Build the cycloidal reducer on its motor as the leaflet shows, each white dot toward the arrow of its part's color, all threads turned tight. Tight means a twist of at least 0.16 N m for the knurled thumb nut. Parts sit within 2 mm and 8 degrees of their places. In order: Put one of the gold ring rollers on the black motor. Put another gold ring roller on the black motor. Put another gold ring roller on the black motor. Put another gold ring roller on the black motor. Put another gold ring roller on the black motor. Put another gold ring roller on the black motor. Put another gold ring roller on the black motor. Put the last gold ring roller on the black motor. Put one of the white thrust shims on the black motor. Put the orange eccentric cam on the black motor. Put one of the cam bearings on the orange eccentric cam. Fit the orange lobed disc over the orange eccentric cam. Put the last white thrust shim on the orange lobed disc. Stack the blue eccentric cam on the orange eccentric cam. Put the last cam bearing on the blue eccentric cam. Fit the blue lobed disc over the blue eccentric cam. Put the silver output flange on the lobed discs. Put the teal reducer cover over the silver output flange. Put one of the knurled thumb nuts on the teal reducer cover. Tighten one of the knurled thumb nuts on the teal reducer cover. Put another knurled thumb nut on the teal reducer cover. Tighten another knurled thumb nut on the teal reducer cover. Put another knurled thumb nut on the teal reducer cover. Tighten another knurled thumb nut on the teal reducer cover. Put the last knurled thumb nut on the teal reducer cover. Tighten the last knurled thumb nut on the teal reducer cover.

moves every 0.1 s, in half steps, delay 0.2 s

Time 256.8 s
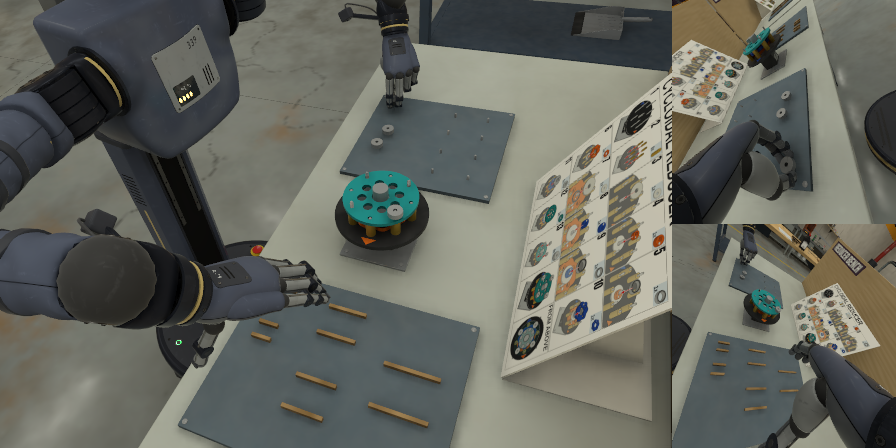C547 R465629333500600500578500563096t515474615i521619615m504621617r488621613l472617592e375595341 L516671506500600500492500600017t515471624i524439626m506439625r490460558l479461553e473608594

L488436447500476500500
L482446420500470500500
L479460404500468500500r500498499l500499499
L476466395500468500500
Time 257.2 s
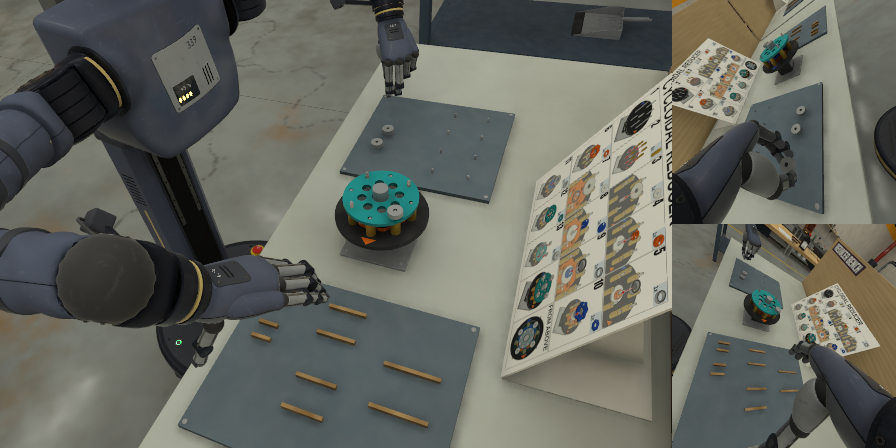C547 R464629333500600500578500563096t515474615i521619615m504621617r488621613l472617592e375595341 L514659495501600500476500597017t515471624i525439626m506439625r490459557l478460552e478608592

Re500500500 L476466395499466501500e604492421
L476466395499466501500e608484401
L476464395500466500500e606474384
L475468397500466500500
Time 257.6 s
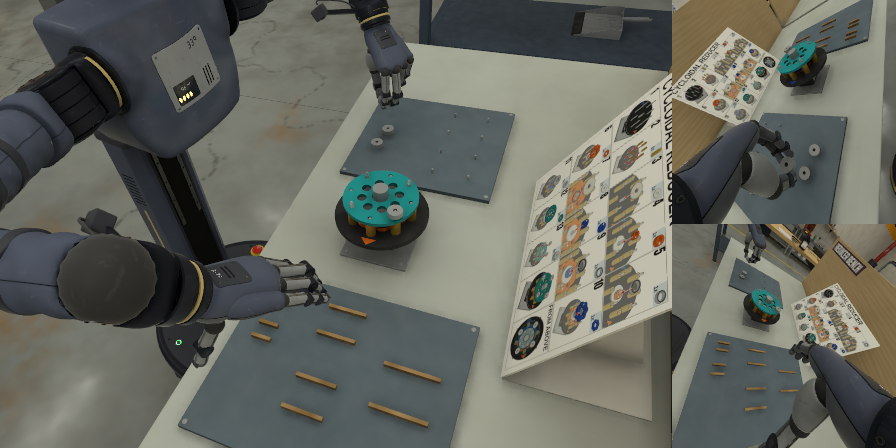C547 R465629333500600500578500563096t515474615i521619615m504621617r488621613l472617592e375595341 L509652473500600501454500589017t515471624i525439626m506439625r490457556l478459551e499607575

L476466398500466500500
L475466397500466500500
L475466394499466499500e548462340
L475470394499468499500e528458344
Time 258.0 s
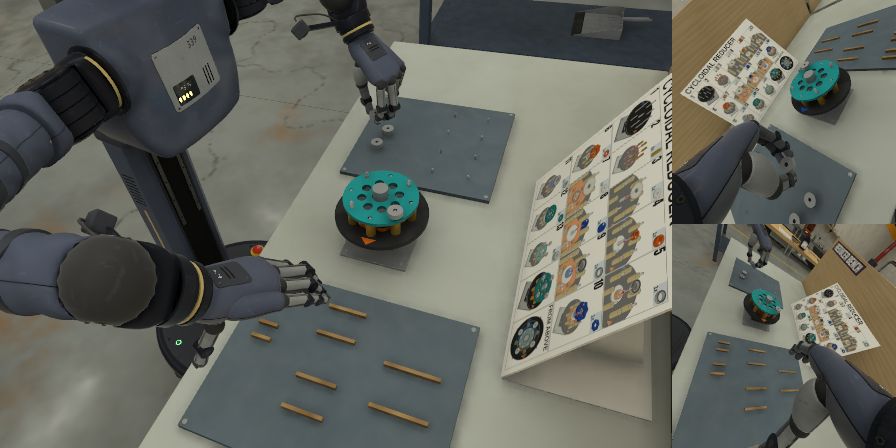C547 R465629333500600500578500563096t515474615i521619615m504621617r488621613l472617592e375595341 L504644451500600501433499574017t515471624i525439626m506439625r490457556l478459551e517601544

L474472395500468500500
L474478395500468500500
L475486394500468500500
L475492394499468499500
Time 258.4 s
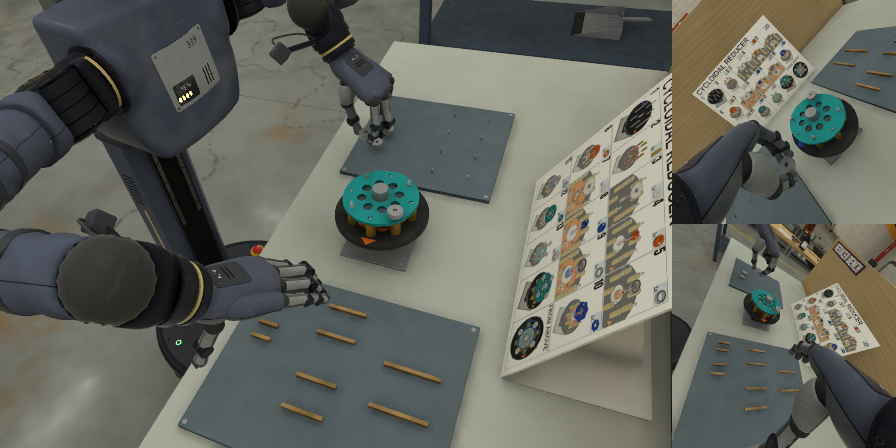C547 R465629333500600500578500563096t515474615i521619615m504621617r488621613l472617592e375595341 L498638425500600501415500553017t515471624i525439626m506439625r490457556l478459551e520593511

L476494398499468499500e459482376
L477504411499472499500
L483514430499476499500
L491528460500484500500
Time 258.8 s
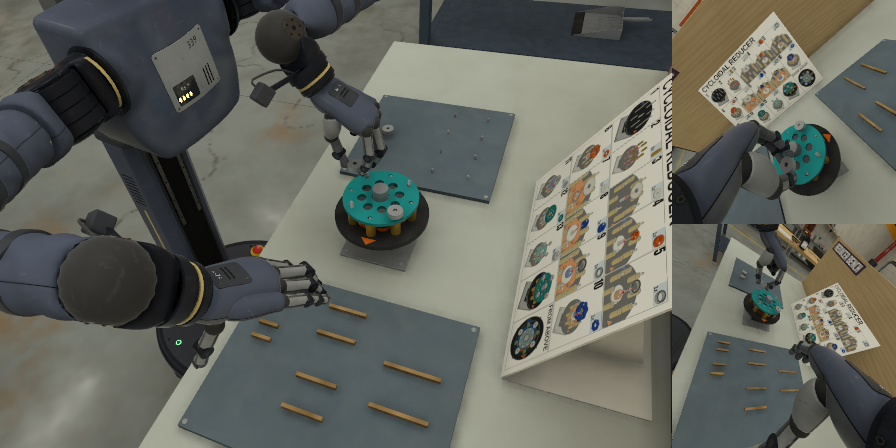C547 R465629333500600500578500563096t515474615i521619615m504621617r488621613l472617592e375595341 L493638406500600501406500535017t515471624i525439626m506439625r490457556l478459551e512590484

L498532486499490501500
L500524500
L500512503
L500502500499500499500
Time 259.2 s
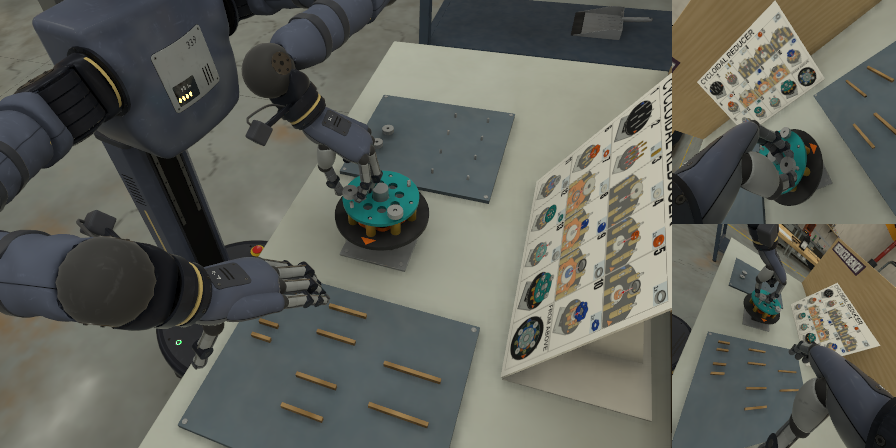C547 R465629333500600500578500563096t515474615i521619615m504621617r488621613l472617592e375595341 L492644401500600501404500527017t515471624i525439626m506439625r490457556l478459551e509594477

L500500500
hold
hold
hold
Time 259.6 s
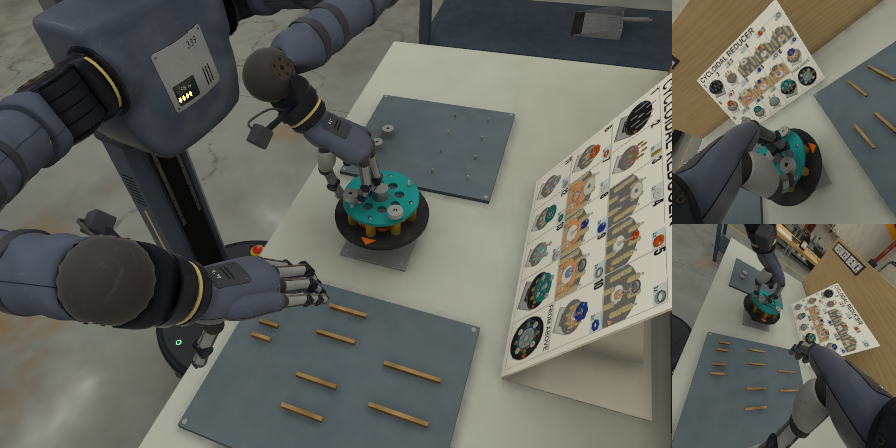C547 R465629333500600500578500563096t515474615i521619615m504621617r488621613l472617592e375595341 L492644401500600500404500527017t515471624i525439626m506439625r490457556l478459551e509594477

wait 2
L499500499
L499502499
L499506499
L500508500
L500510500
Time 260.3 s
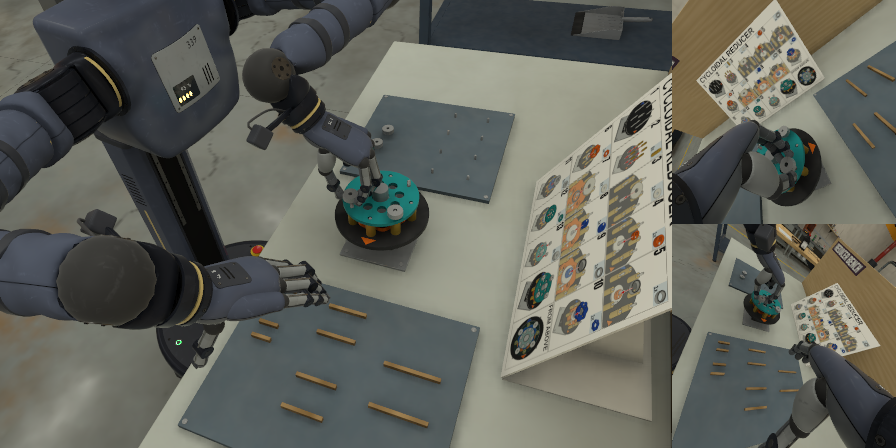C547 R465629333500600500578500563096t515474615i521619615m504621617r488621613l472617592e375595341 L492645401500600500404500527017t515471624i525439626m506439625r490457556l478459551e509594477

L500512500
L499512501
hold
L500502500
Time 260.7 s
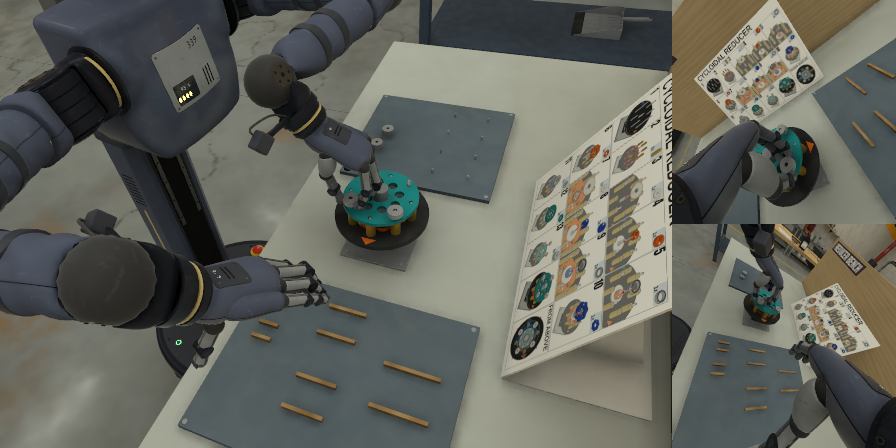C547 R465629333500600500578500563096t515474615i521619615m504621617r488621613l472617592e375595341 L492647401501600500404500527017t515470624i525438626m506439625r490457556l478459551e509596477

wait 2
L499502501500514500500
L499502501500532500500
L500502500501560501500e525496550
L500502500501584501500
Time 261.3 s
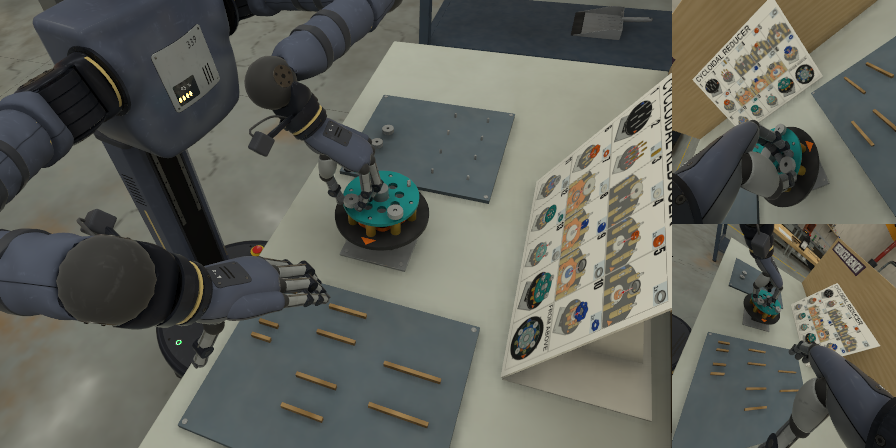C547 R465629333500600500578500563096t515474615i521619615m504621617r488621613l472617592e375595341 L492647401501600500406501534017t515470624i525438626m506439625r490457556l478459551e511596479

L499500501500596500500
L499502501500598500500
L499502501500596503500e523520565
L499500501500594503500
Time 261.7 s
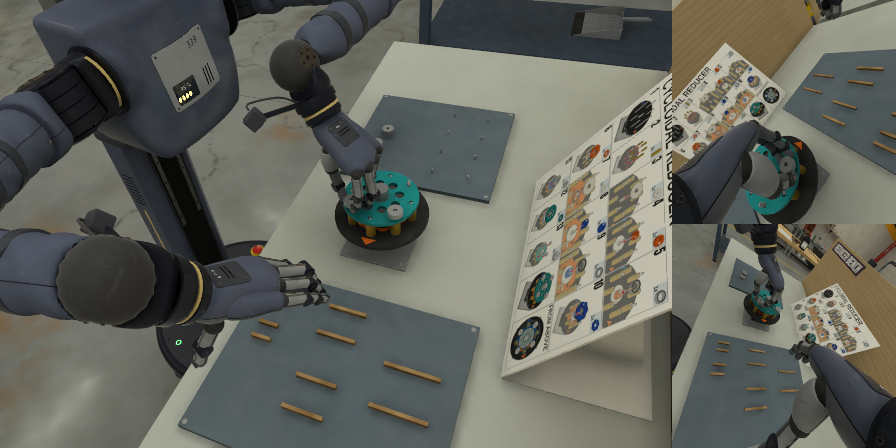C547 R465629333500600500578500563096t515474615i521619615m504621617r488621613l472617592e375595341 L492647401501600501442500581017t516470624i525438626m506439625r490457556l478459551e517598493

L499500501499592501500
L499502501499592501500
L500502500501590501500
L500500500501590501500
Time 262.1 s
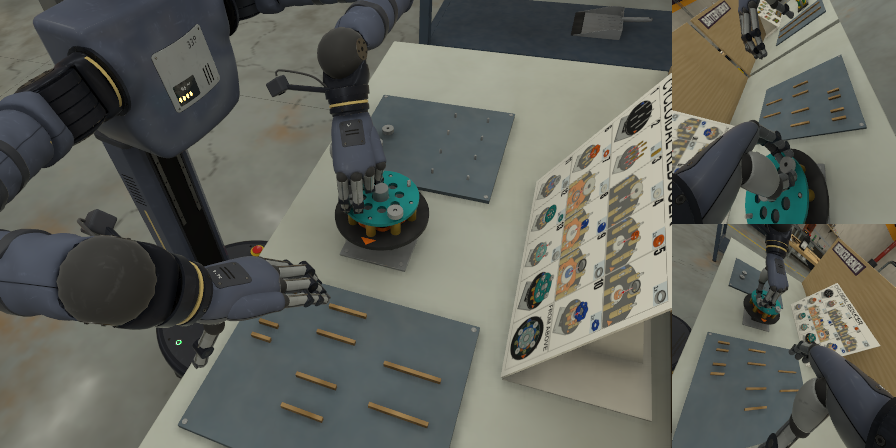C547 R465629333500600500578500563096t515474615i521619615m504621617r488621613l472617592e375595341 L492647401501600501507499600017t516470624i525438626m506439625r490457556l478459551e520604500

L501500501500592500500
L500502500500594500500
L499502501500598500500
L500500503500598500500e467502417
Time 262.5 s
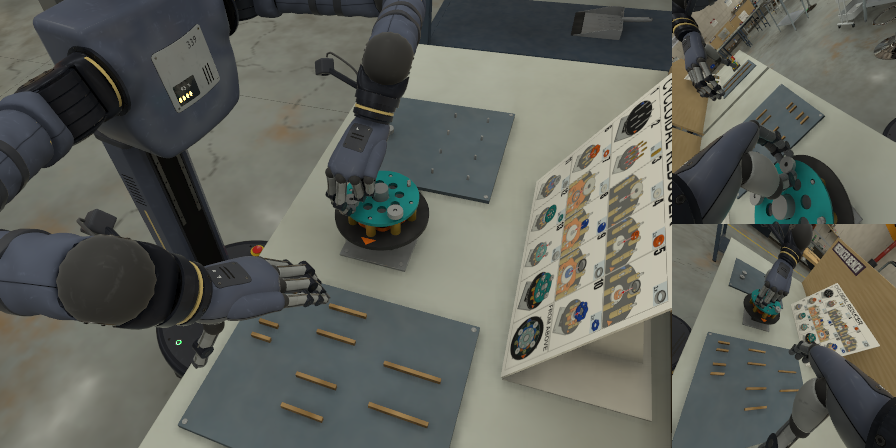C547 R465629333500600500578500563096t515474615i521619615m504621617r488621613l472617592e375595341 L492647401501600501568499573017t516470624i525438626m506439625r490457556l478459551e517612491

L500500500501588501500t500494498i499504499m500503499
L500500500500570500500t501500500i500499500m500501500
Lt500501500i500498500m500498500
L501500501501488499500t499502500i500497500m500497500
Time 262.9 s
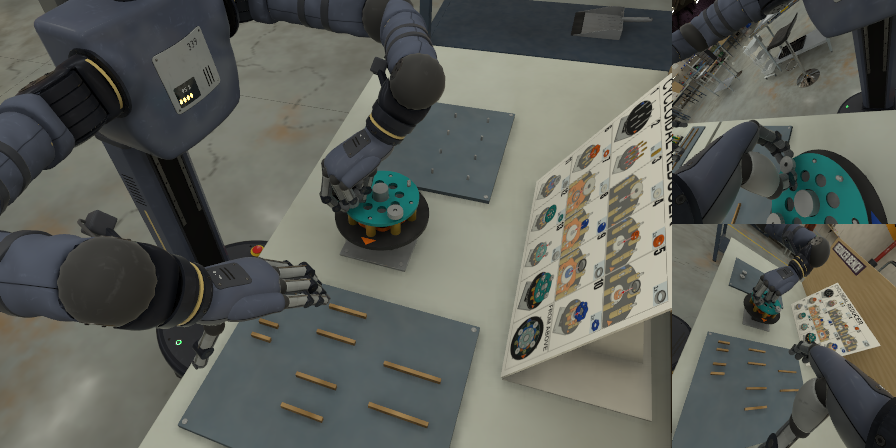C547 R465629333500600500578500563096t515474615i521619615m504621617r488621613l472617592e376595341 L492647400500600501599500515018t516471624i525438626m506439625r490457556l478459551e510612476

L501500501501446499500t499503500i500496500m500495500e528498553
L501500501499412499500
L501500501499394499500i500497500m500496500r500500501l500500501
L500500503499392499500t500499500m500498500r500502504l500500503
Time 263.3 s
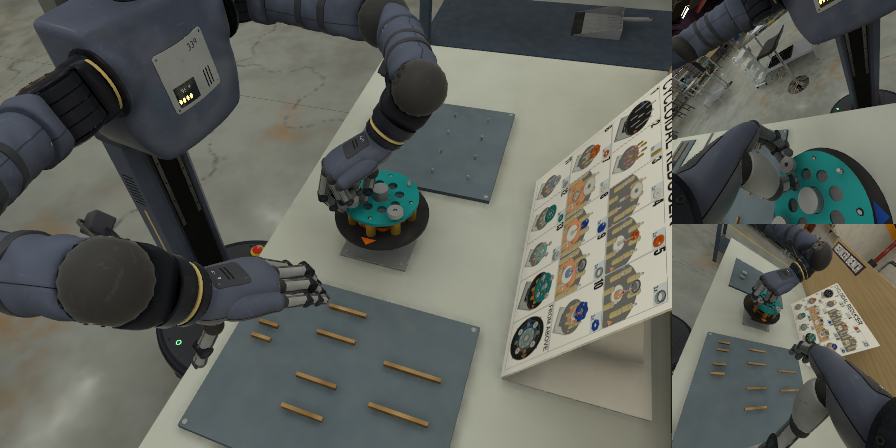C547 R465629333500600500578500563096t515474615i521619615m504621617r488621613l472617592e376595341 L492647400501600501595499532025t516474625i525434626m506435625r490457556l478459551e514612484

L499498501497396500500t499499500i499499500r500501503l500501503e523456571
L497498500497404500500i499500500r500502506l501502505
L497498500497412500500l501501503
L499500501497416500500r500500504l500500503
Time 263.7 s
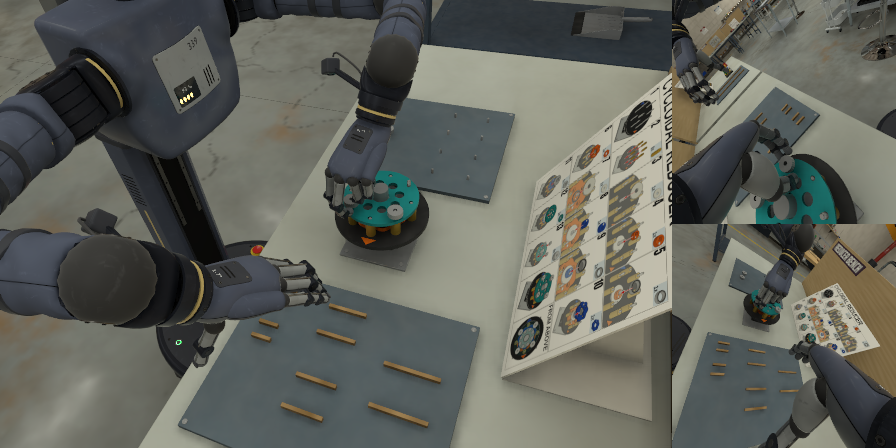C547 R465628333500600500578500563096t515474615i521619615m504621617r488621613l472617592e375595341 L492647401501600502545498589027t516474625i524432626m506433625r490459559l478460554e520604499

L500498500499414501500r500500502l500500502e496480493
L500498500500412500500r500500502
L499500499500404500500l501500501
L499500499499396499500r500500502l501500501
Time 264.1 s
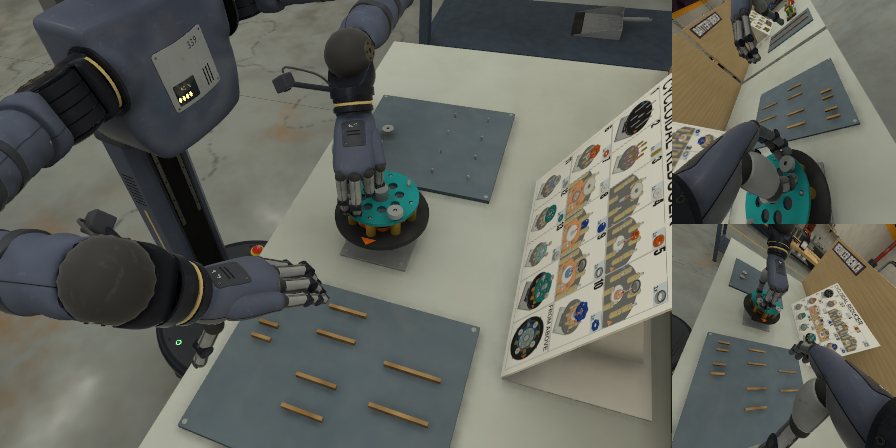C547 R465629333500600500578500563096t515474615i521619615m504621617r488621613l472617592e375595341 L492647401500600501483499599027t515474625i524432626m506433625r490459564l478461558e519599498

L499500499499390499500
L500498500501394499500t500494500i500506500m500505500l500500501e460480413
L500500500501416499500
L499500501501444499500t500495500i500507500m500505500
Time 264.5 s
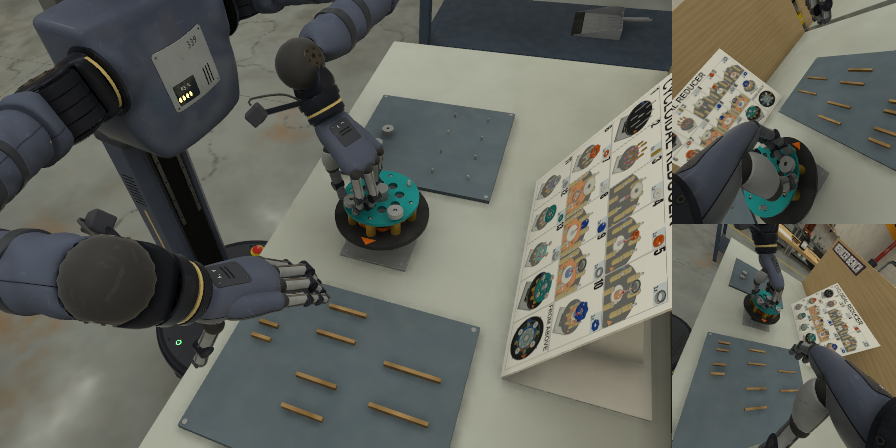C547 R465629333500600500578500563096t515474615i521619615m504621617r488621613l472617592e375595341 L492647401500600500420500560026t515474625i524433626m506433625r490460566l479461559e513594483

L499500501501484499500t501498500i500503500
L500502500503522500500t502493498i499503499m500503499r500500499
L501502501501560501500t502488497i499505498m500505498r500500497l500500497
L499502501501586501500m500504498l501500497e534504571
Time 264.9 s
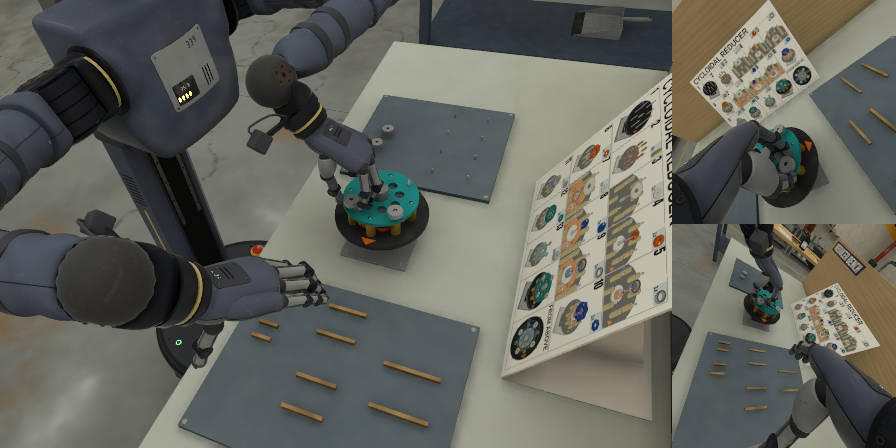C547 R465629333500600500578500563096t515474615i521619615m504621617r488621613l472617592e375595341 L492647401501600500406501535019t514471625i524438626m506437626r490460566l479461559e511594479

L500500500501596501500t501489497r500500497
L500500500500596500500i499506498r500500497l501499498
L500500500499596501500t500488497i499507498m500504498l500500498
L499500501500594503500t500486496i499508498m500505498r499500497l500500498
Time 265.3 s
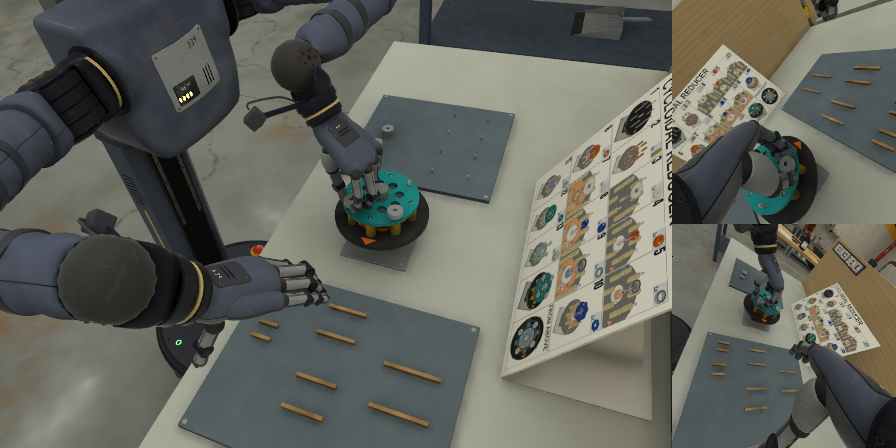C547 R465629333500600500578500563096t515474615i521619615m504621617r488621613l472617592e375595341 L492647401500600501443499583018t515470625i524437626m506438625r491460563l479461557e517597494

L500500500500590503500r499500497l500500498
L500500500500588500500t501487496l500499498
L500500500500588500500r500499497l500499498
L500500500500588500500e497536476
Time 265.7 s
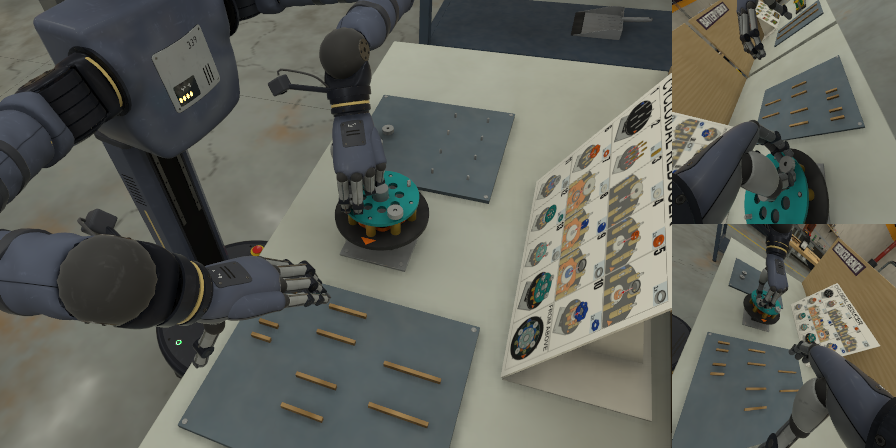C547 R465629333500600500578500563096t515474615i521619615m504621617r488621613l472617592e375595341 L492648401500600501508499600017t514470625i524438626m506438625r490460559l479460554e520604500

L500500500499590501500
L499500501500596500500r500499499l500499499
L499500501500598500500
L499500501500598500500e467498417
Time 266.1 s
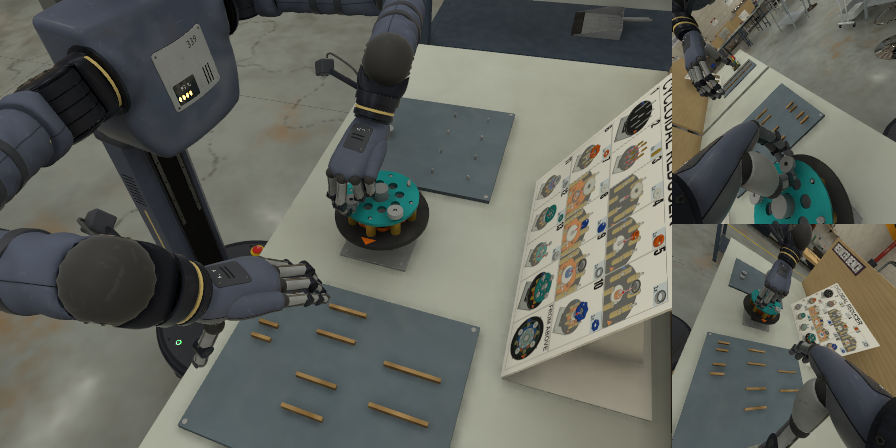C547 R465629333500600500578500563096t515474615i521619615m504621617r488621613l472617592e375594341 L492648401500600501567499574017t515470624i524438626m506438625r490459557l478459552e518611492

L499500501500588500500t500493499i499504499m500502499
L499500501500570500500t500499500i500499500m500499500
Lt500501500i500498500m500498500
L500500500501490499500t500502499i500497500m500497500
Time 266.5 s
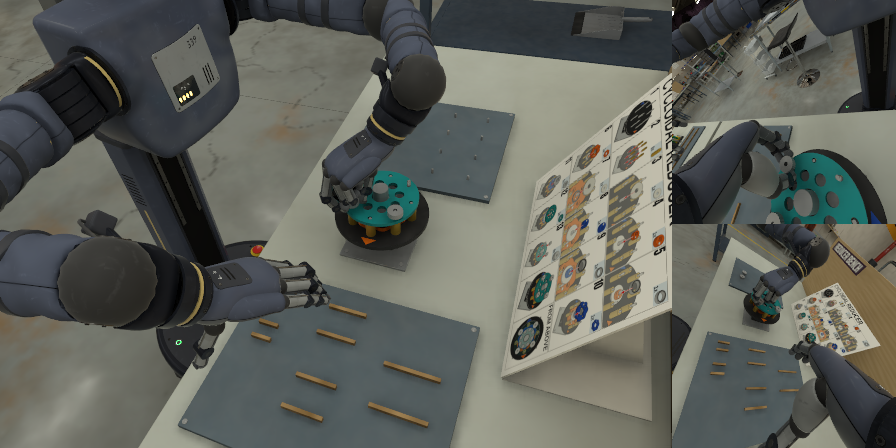C547 R465629333500600500578500563096t515474615i521619615m504621617r488621613l472617592e375595341 L492648401500600500599500516018t514471625i524438626m506438625r490458557l478458551e510611476

L501500501500446497500t500503499i500496500m500496500
L501500501500412497500i500496500e542502586
L501500501499394499500
L501498501499390499500t501500500m500499500r500500503l501502503
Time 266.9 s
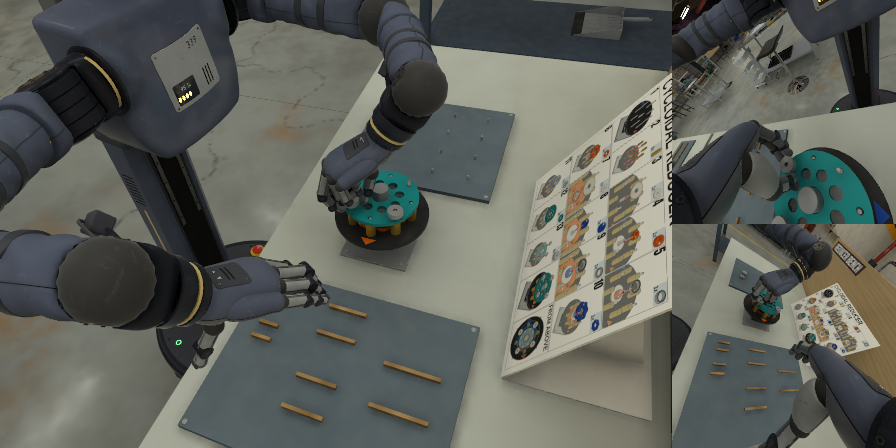C547 R465629333500600500578500563096t515474615i521619615m504621617r488621613l472617592e375595341 L492648401501600501595499532025t514474624i524434626m506434625r490458557l478458551e514612484

L499496501497396500500r500501504l500501502e523452574
L497498500497408500500t500499500r500501507l500502505
L499500501497414500500
L499500501497418500500i500501499r500500504l500500502
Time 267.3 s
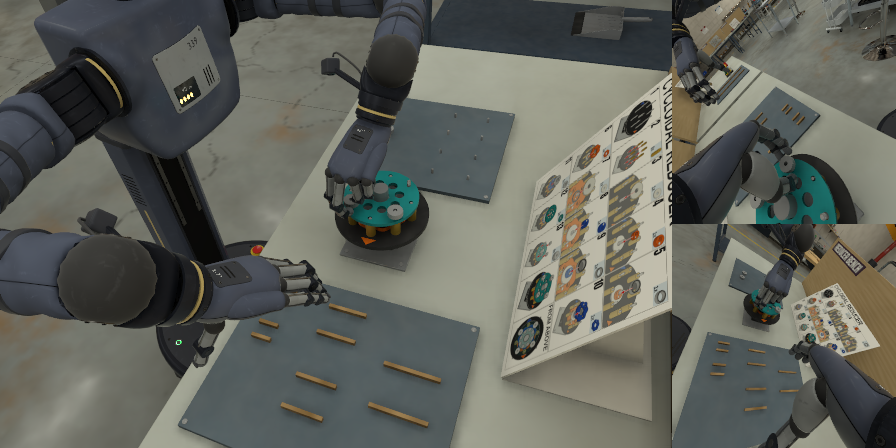C547 R465629333500600500578500563096t515474615i521619615m504621617r488621613l472617592e376595341 L492648401501600502545498589027t515475624i524432626m506433625r490459560l478460554e519604499

L500498500497418500500r500500502l501500502e499494496
L499500499500416500500r500500502l501501502e497530473
L499500499500406500500l501501502
L500500500500398500500l500500502
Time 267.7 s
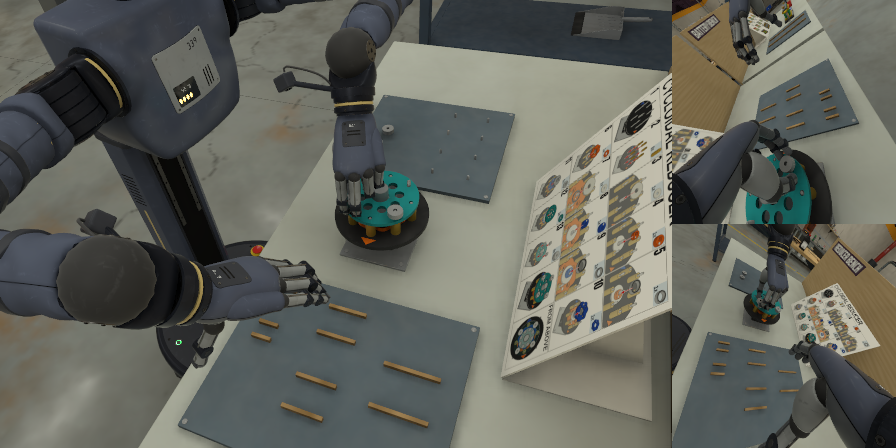C547 R465628333500600500578500563096t515474615i521619615m504621617r488621613l472617592e375595341 L492648401500600501478499598026t515474624i524433625m506433625r490460565l479461558e519601498

L499500499500392497500
L499500499500392497500t500498500i500502500m500503500e462472416
L500498500500410497500t500491500i500504500m500505500
L501498501501436499500t500496500
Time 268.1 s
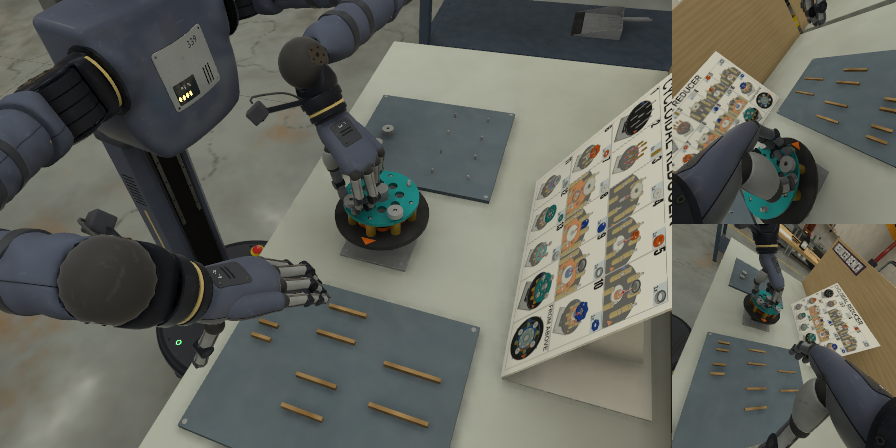C547 R465629333500600500578500563096t515474615i521619615m504621617r488621613l472617592e375595341 L492648401500600500422500563026t515474624i524433625m506433625r490459566l479461560e514598484

L500500503503464500500t500501500i500504500m500505500
Li500504500m500500499
Lt501499500i500499500m500501500
L499500501500500500500t501493499i499501500m500503499r500500499l500500499
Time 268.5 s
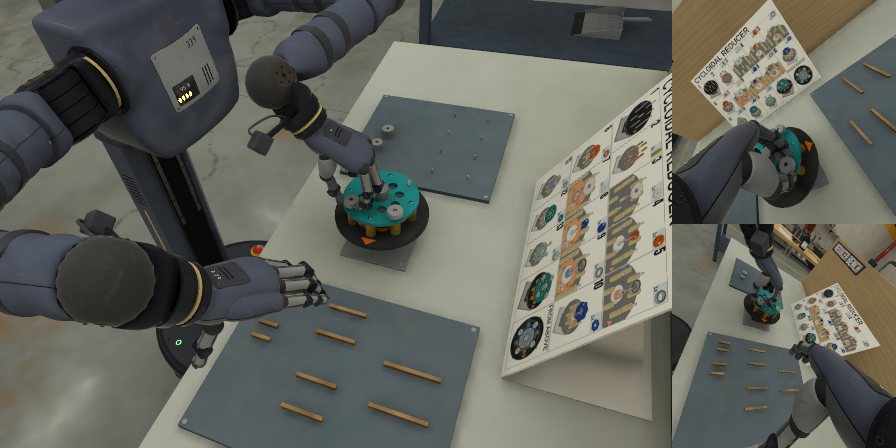C547 R465629333500600500578500563096t515474615i521619615m504621617r488621613l472617592e375595341 L492647401501600500404500527020t514472624i524438625m506437626r490459566l479461560e510597477

Lt501489498i499503499m500505499r500500497l501500497
L499500501500502500500t501491498
L500502500500512500500m500505498r500500497l501500497
L500502500500528500500t501492498i499504499r500500497l501500497
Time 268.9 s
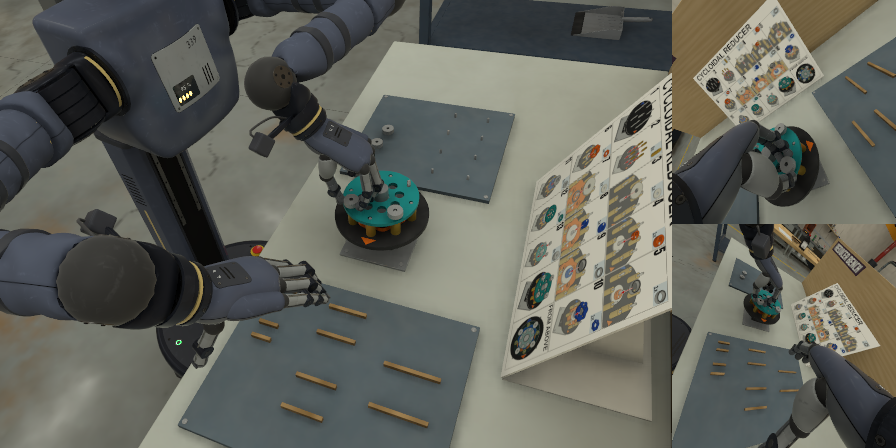C547 R465629333500600500578500563096t515474615i521619615m504621617r488621613l472617592e375595341 L492647401501600500404500527018t515470624i524437625m507437626r490459564l479461558e510597477

L500502500501556501500r500500497e523498544
L500502500501582501500t500491498r500500497l500500498
L500502500501594501500t500490497i499505498m499506497r500500497l500500498
L499502501499598501500t500489496l500500498e530518575
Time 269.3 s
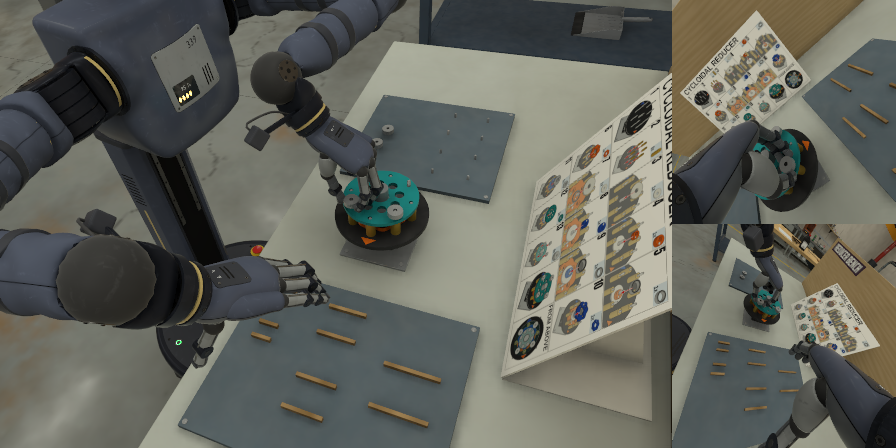C547 R465629333500600500578500563096t515474615i521619615m504621617r488621613l472617592e375595341 L492648401500600501416500554018t515470624i524438625m507437625r490460561l480461555e514598485

L499500501499596501500t500488497r500499498l500499498
L499500501499594501500m500506498
L500500500501592501500t500489497r499499498
L500500500501590501500
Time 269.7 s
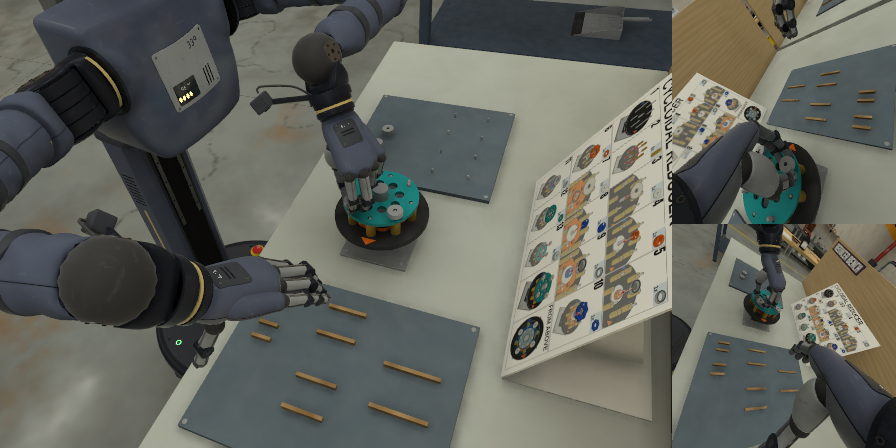C547 R465629333500600500578500563096t515474615i521619615m504621617r488621613l472617592e375595341 L492648401501600501472499596017t515469624i523438625m506438625r491459558l479460552e519602499

L500500500499590501500t500489497r499499499l500499499
L500500500499590501500
L500500500500592500500
L500500500500596500500
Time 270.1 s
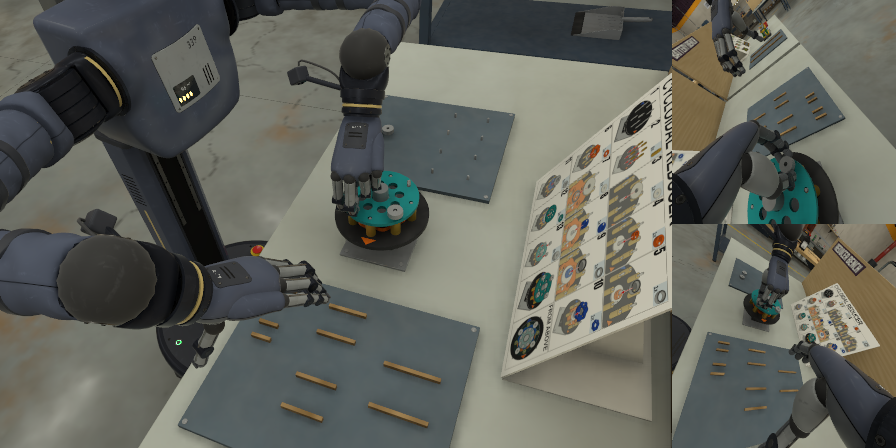C547 R465629333500600500578500563096t515474615i521619615m504621617r488621613l472617592e375595341 L492648401500600501537499593017t515470624i523438625m506438625r490458556l478459551e519609498

L500500500500598500500
L500500500500598500500e466498420
L499500501500590500500t499494498i500503499m500503499
L499500501500572500500t500499500i500501500m500501500
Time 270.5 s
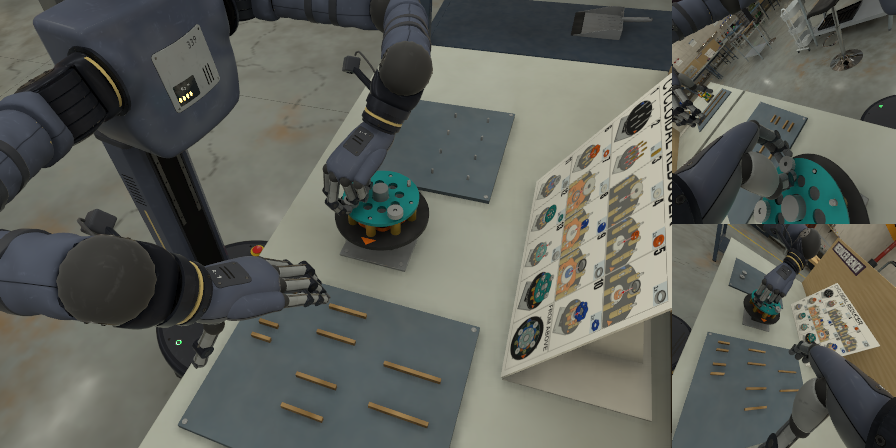C547 R465629333500600500578500563096t515474615i521619615m504621617r488621613l472617592e375595341 L492648401500600500592500538017t515470624i523438625m506438625r490458556l478459551e514613483

L500500500501538499500t500501500i500498500m500499500
L500500500501494499500t500502500i500497500m500497500
L501500501500450497500i500497500m500497500
L503500503500414497500e541504579
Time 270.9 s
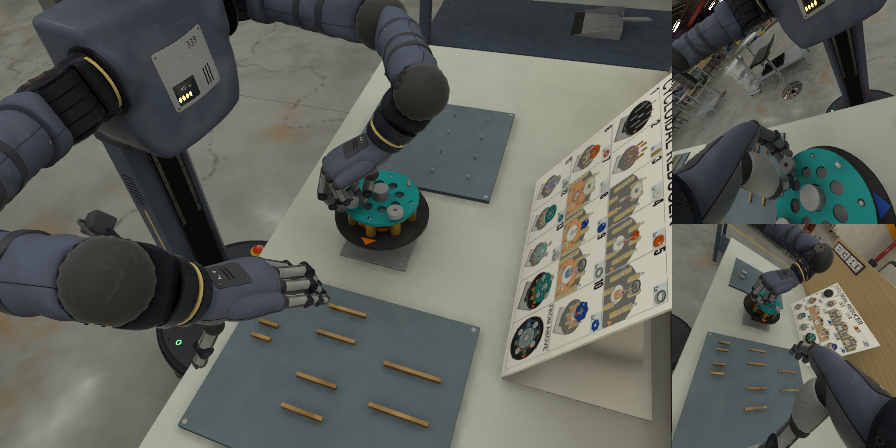C547 R465629333500600500578500563096t515474615i521619615m504621617r488621613l472617592e375595341 L492648400500600501600500508020t515472625i524437625m506437625r490458556l478459551e510612476

L503500503499398499500m500499500
L500500503499396499500t500501500m500498500r500501502l501502502e534482590
L499500501497398500500i500499500r500501506l500502505
L499498499497404500500r500500505l500501504
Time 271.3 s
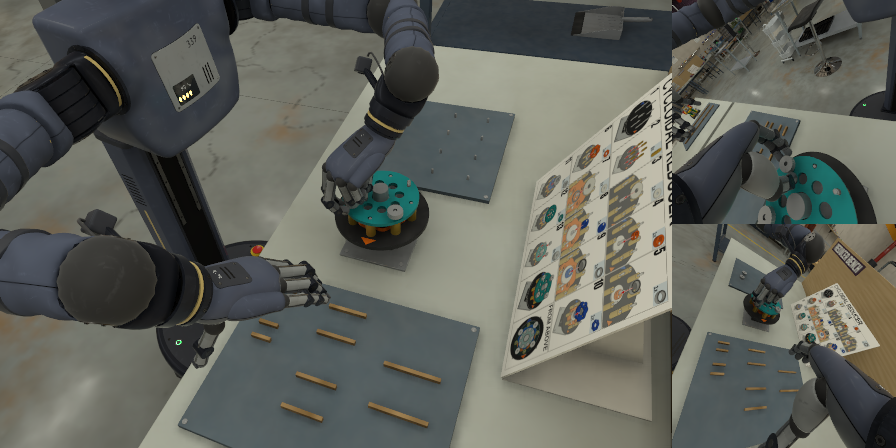C547 R465629333500600500578500563096t515474615i521619615m504621617r488621613l472617592e375594341 L492648401501600501577499564024t515473624i524434625m506434625r490458556l478459551e518612493

L499498499497412500500r500500503l500500503
L499498501500416500500r500500502
L499500501500414500500i500499500r500500502l501500502
L499500499500412500500r500500502
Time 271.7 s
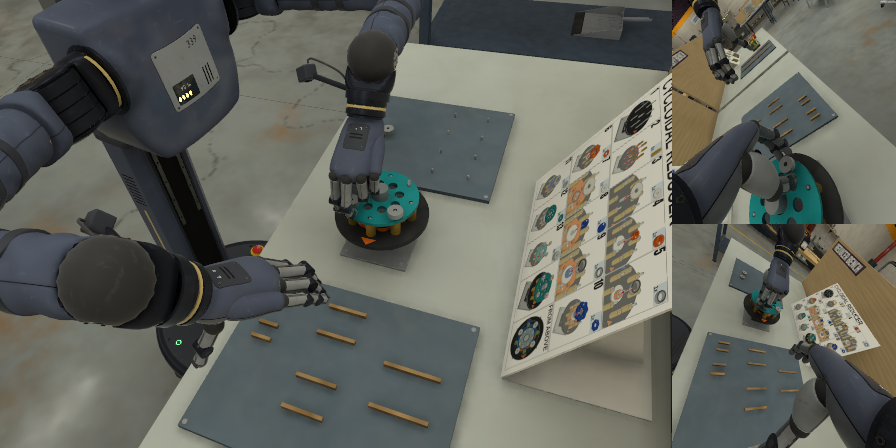C547 R465629333500600500578500563096t515474615i521619615m504621617r488621613l472617592e375594341 L492648401501600501518499598026t515474624i524434625m506433625r490459562l478461556e520604500

L499500499499406499500m501500500r500500502l500500502
L500498500499398499500r500500502l500500502
L500498500499392499500
L499500499500392500500t500497500i500502500m500503500r500501501
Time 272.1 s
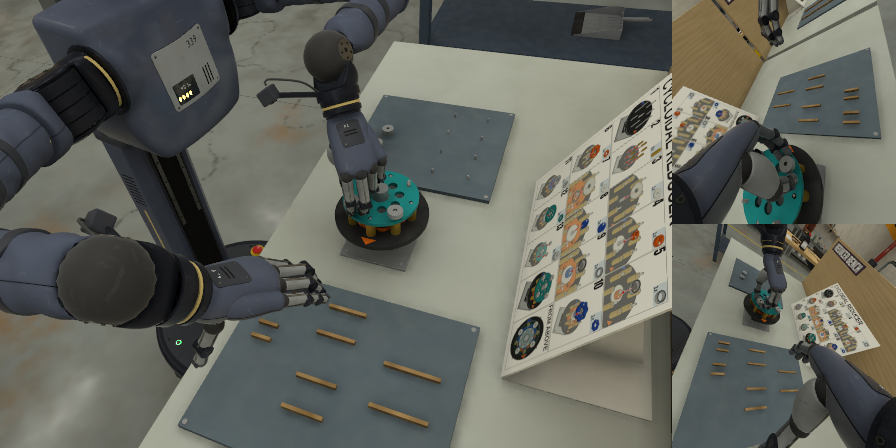C547 R465629333500600500578500563096t515474615i521619615m504621617r488621613l472617592e375594341 L492648401500600501453499588026t515474624i524433625m506433625r490459564l478461558e517598493

L499500499501410499500t500495500i500509500m500505500r500501501
L500500500501436499500m500505500
L500500503501476499500t500501500i500504500m500505500
L500502503503514500500t501496499i500500499m500501499e505492512
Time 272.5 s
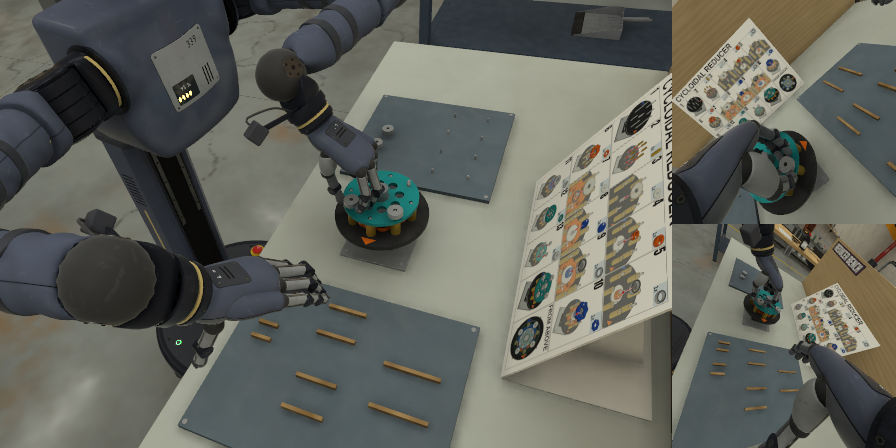C547 R465629333500600500578500563096t515474615i521619615m504621617r488621613l472617592e375594341 L492648400501600500407501537020t514471625i524437625m507436625r490460566l478461559e511597478

L500502503501554501500t502491498i499502499m499502499r500500498l501500499
L499502501501582501500t502486496i499505498m499504498r500500497l501500497
L499500501501594501500i499506498m500505498
L501500501500598500500i499507498r500500497l501500497e531518577
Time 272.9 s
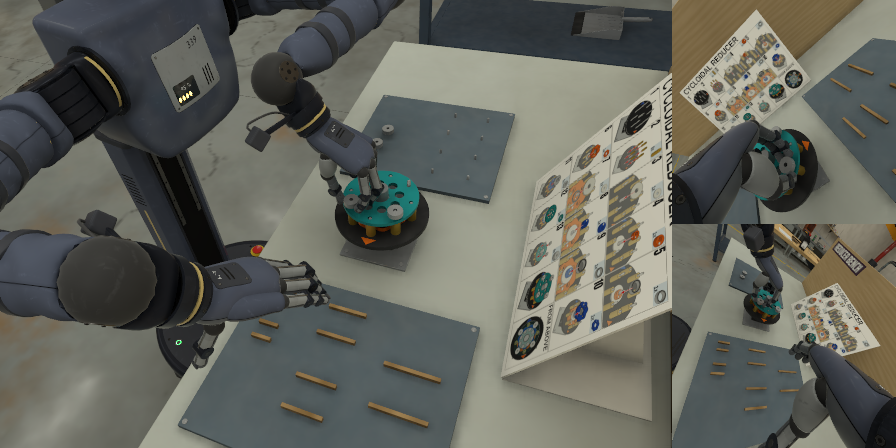C547 R465629333500600500578500563096t515474615i521619615m504621617r488621613l472617592e375595341 L492648401500600501416500554018t515470624i524437625m506437625r490460565l479461559e514597485

L500500500499598501500t500489497m500506498r500500497
L500500500500596503500t499489497m500505498l500500498
L500500500500592503500r500500497l500500498e509516532
L500500500499586501500
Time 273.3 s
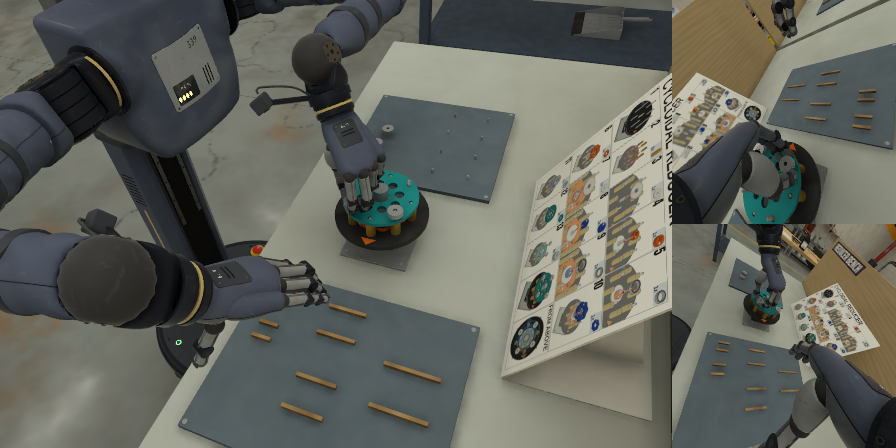C547 R465629333500600500578500563096t515474615i521619615m504621617r488621613l472617592e375595341 L492648401501600501472499596017t516469624i524438625m506438625r490460561l479461555e519602498

L500500500499586501500r500499497l500499498
L500500500500588500500
L500500500500590500500
L500500500500594500500r500499499l500499499
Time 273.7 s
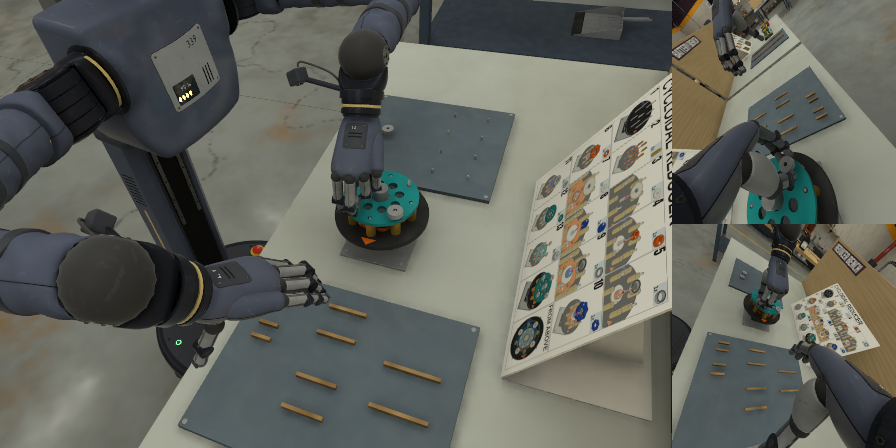C547 R465629333500600500578500563096t515474615i521619615m504621617r488621613l472617592e375595341 L492648401500600501536499593017t515469624i524438625m506438625r490460558l479460553e520607498

L500500500501598501500e476510433
L500500500501600501500
L500500500500592500500t500493498i499504499m500503499
L499500501500574500500t500499500i500501500m500501500e464492433
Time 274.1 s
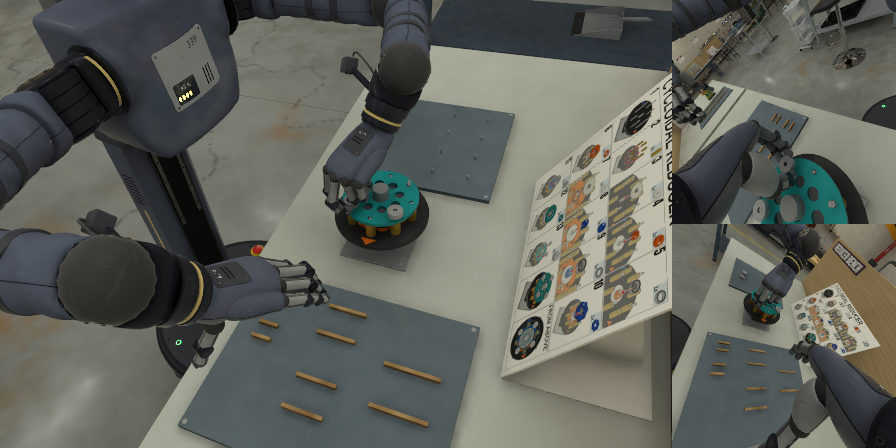C547 R465629333500600500578500563096t515474615i521619615m504621617r488621613l472617592e375595341 L492648401500600501588499548017t515469624i524438625m506438625r490459557l478459552e514611484

L499500501500542500500t500501500i500499500m500499500
L500500500499498499500t500502500i500497500m500497500
L501500501500454497500t500502500i500497500m500496500
L501500501500418497500e539496577
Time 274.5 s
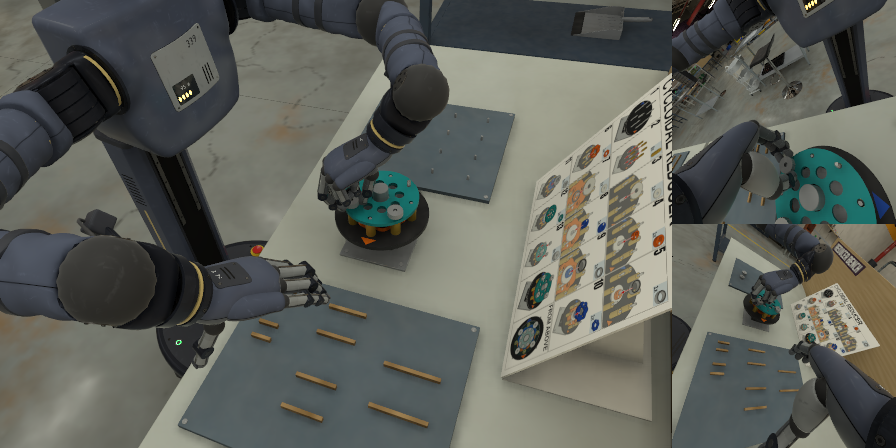C547 R465629333500600500578500563096t515474615i521619615m504621617r488621613l472617592e375594341 L492648401500600501600500507020t516472624i524437625m506437625r490459557l478459552e510610476

L501500501499398499500m500499500
L501498501497392500500
L499498501499394501500i500499500m500499500r500500502l500500502e524454578
L497498500499404501500l500500503
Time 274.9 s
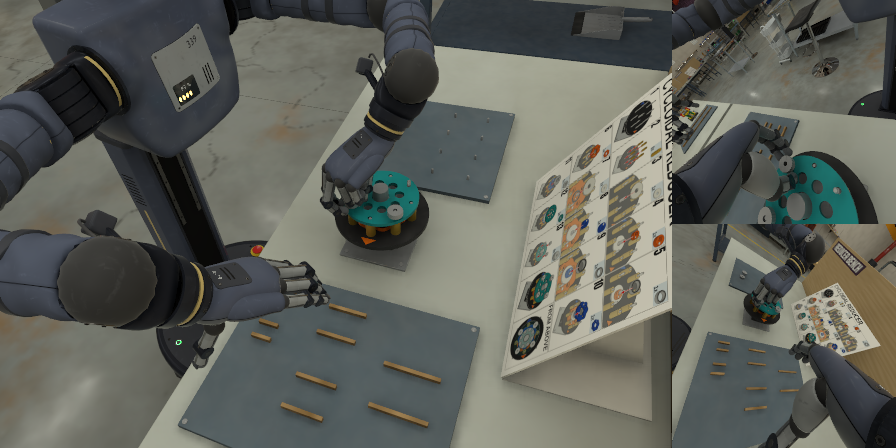C547 R465629333500600500578500563096t515474615i521619615m504621617r488621613l472617592e375595341 L492648401501600501577498563024t516473624i524435625m506434625r490459557l478459552e518609493

L497498500497414500500i500499500r500501505l500501503
L499500501499418499500t499500500l501502505
L500500500499418499500i499499500e494464500
L499500499500416500500r500500502l501501503e496504480
